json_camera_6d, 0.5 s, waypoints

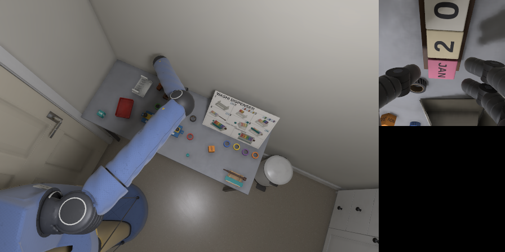R -51 -180 1639, 33 47 82, 52 -81 26, 54, tips 0 -39 176, 15 38 178, -15 38 178. Base. Camera 1593, 3 -29 -96
{"arm": {"position": [-0.051, -0.180, 1.639], "rotation": [-0.789, -0.336, 0.514, 0.518, -0.814, 0.264], "gripper": 0.054, "thumb": [0.000, -0.039, 0.176], "index": [0.015, 0.038, 0.178], "middle": [-0.015, 0.038, 0.178]}, "base": [0.000, 0.000, 0.000]}

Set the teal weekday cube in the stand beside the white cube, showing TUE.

{"arm": {"position": [-0.108, -0.195, 1.582], "rotation": [-0.934, -0.132, 0.332, 0.260, -0.888, 0.379], "gripper": 0.056, "thumb": [0.000, -0.040, 0.176], "index": [0.015, 0.039, 0.178], "middle": [-0.015, 0.039, 0.178]}, "base": [0.000, 0.000, 0.000]}
